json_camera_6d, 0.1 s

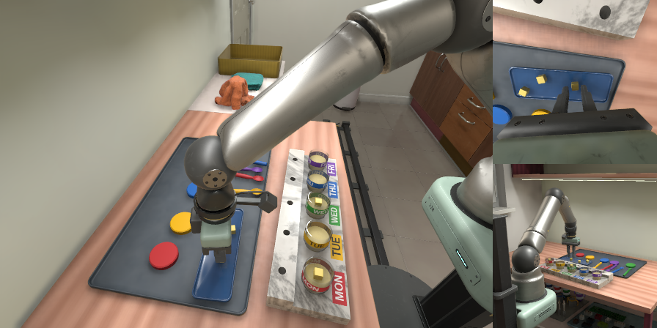R -51 171 494, -1 78 63, 6 63 -78, 23. Base. Camera 491, 1 -77 -63
{"arm": {"position": [-0.051, 0.171, 0.494], "rotation": [0.998, -0.029, 0.049, 0.056, 0.629, -0.775], "gripper": 0.023}, "base": [0.000, 0.000, 0.000]}

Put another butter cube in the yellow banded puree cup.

{"arm": {"position": [-0.051, 0.182, 0.502], "rotation": [0.999, -0.016, 0.034, 0.036, 0.630, -0.776], "gripper": 0.023}, "base": [0.000, 0.000, 0.000]}
